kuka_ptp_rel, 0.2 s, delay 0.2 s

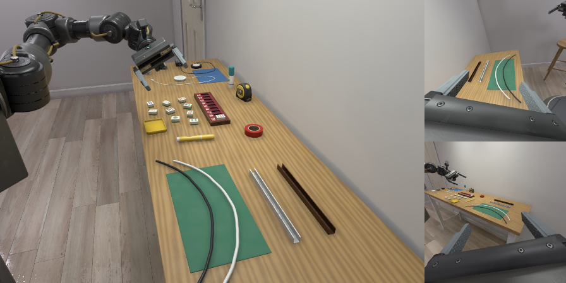R joints 46 46 -15 138 -57 8 -101, 429 -117 1037, 23 96 -16, 95 -18 26, 110. L joints 83 139 -79 122 -21 49 -125, 256 548 1036, 81 -50 -31, -58 -69 -42, 110. Torso joints 585. Camera 769 -100 1322, -42 74 -53, 87 49 0

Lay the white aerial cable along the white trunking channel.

R: PTP_REL {A1 -0.05, A2 -0.01, A3 0.00, A4 -0.08, A5 0.00, A6 0.03, A7 -0.10}
L: PTP_REL {A1 -0.94, A2 -0.45, A3 0.65, A4 2.12, A5 -0.72, A6 -4.30, A7 2.94}
L: GRIP(70.0)
